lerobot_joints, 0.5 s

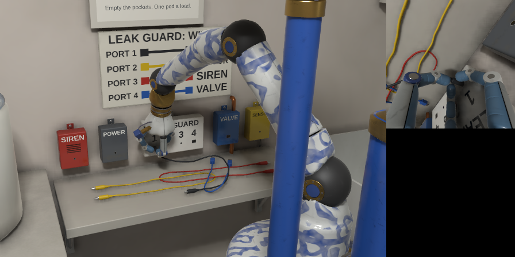R joints -36 33 -11 91 0 42 22, 572 242 68, 27 2 -96, 96 9 28, 15, tips 0 -9 129, 16 10 135, -16 10 135. Torso joints 470. Camera -657 500 613, 90 -27 -35, -29 -96 1
{"j1.pos": -36.1, "j2.pos": 32.7, "j3.pos": -11.1, "j4.pos": 90.7, "j5.pos": -0.2, "j6.pos": 42.3, "j7.pos": 22.2, "grip.pos": 11, "thumb_x.pos": 0.0, "thumb_y.pos": -9.2, "thumb_z.pos": 129.0, "index_x.pos": 15.8, "index_y.pos": 10.1, "index_z.pos": 134.9, "middle_x.pos": -15.7, "middle_y.pos": 10.1, "middle_z.pos": 134.9, "t1.pos": 469.6}

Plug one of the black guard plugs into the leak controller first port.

{"j1.pos": -36.5, "j2.pos": 27.8, "j3.pos": -12.5, "j4.pos": 95.1, "j5.pos": -1.1, "j6.pos": 42.2, "j7.pos": 23.5, "grip.pos": 16, "thumb_x.pos": 0.0, "thumb_y.pos": -22.9, "thumb_z.pos": 134.4, "index_x.pos": 15.8, "index_y.pos": 9.1, "index_z.pos": 132.9, "middle_x.pos": -15.2, "middle_y.pos": 8.9, "middle_z.pos": 132.3, "t1.pos": 469.5}
